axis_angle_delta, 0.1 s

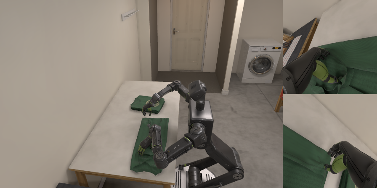R 487 -240 84, -5 0 -100, 100 -1 -5, 35, tips 14 22 125, 21 72 125, 4 72 125, -13 72 121, -28 74 109. L 435 174 22, -4 -2 -100, -82 -57 5, 89, tips 15 2 125, 22 -103 125, 5 -101 125, -13 -96 122, -28 -97 106. Base. Camera 181 1294 1201, 20 -85 -49, -98 -19 -6

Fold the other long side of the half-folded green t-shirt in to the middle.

right position: 0.0 0.0 0.0; gripper: 3.5; thumb: 0.0 0.0 0.0; index: 0.0 0.0 0.0; middle: 0.0 0.0 0.0; ring: 0.0 -0.1 0.0; little: 0.0 -0.1 0.0
left position: -0.2 -0.2 0.0; rotation: -0.63 0.75 -0.20 0.1; gripper: 9.6; thumb: 0.0 0.5 0.0; index: 0.0 -0.4 -0.1; middle: 0.0 -0.6 -0.1; ring: 0.0 -0.5 0.0; little: 0.0 -0.3 -0.1
base: 0.0 0.0 0.0
